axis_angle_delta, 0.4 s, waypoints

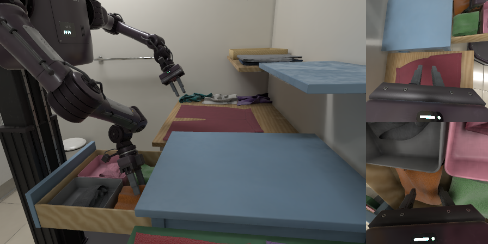R 318 -67 39, 38 -36 -85, -1 92 -39, 58. L 412 325 298, 45 -42 -79, -87 0 -50, 24. Base. Camera 574 -691 510, -14 93 -33, 99 14 -4

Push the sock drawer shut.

right position: -0.3 1.0 1.8; rotation: 0.07 -0.52 -0.85 0.1
left position: 0.0 0.0 0.0
base: 0.0 0.0 0.0
